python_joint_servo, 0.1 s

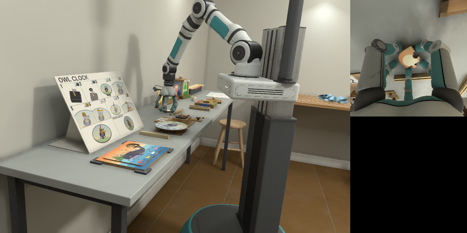R joints 49 48 102 0 31 125, 406 -397 15, 0 0 -100, -100 -9 0, 59, tips 0 -37 146, 36 -12 147, 22 30 147, -23 30 147, -36 -11 147. Torso joints 720. Base. Camera 438 1345 388, -5 -97 -23, -100 3 6
arm.servo_j([0.856, 0.831, 1.778, 0.008, 0.533, 2.189])
arm.gripper.move(0.059)
arm.move_thumb(0.000, -0.037, 0.146)
arm.move_index(0.036, -0.012, 0.147)
arm.move_middle(0.022, 0.030, 0.147)
arm.move_ring(-0.023, 0.030, 0.147)
arm.move_little(-0.036, -0.011, 0.147)
torso.move(0.720)
base.move(0.000, 0.000, 0.000)

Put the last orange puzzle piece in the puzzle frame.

arm.servo_j([0.856, 0.831, 1.778, 0.008, 0.532, 2.188])
arm.gripper.move(0.049)
arm.move_thumb(0.000, -0.032, 0.146)
arm.move_index(0.031, -0.010, 0.147)
arm.move_middle(0.019, 0.026, 0.147)
arm.move_ring(-0.019, 0.026, 0.147)
arm.move_little(-0.031, -0.010, 0.147)
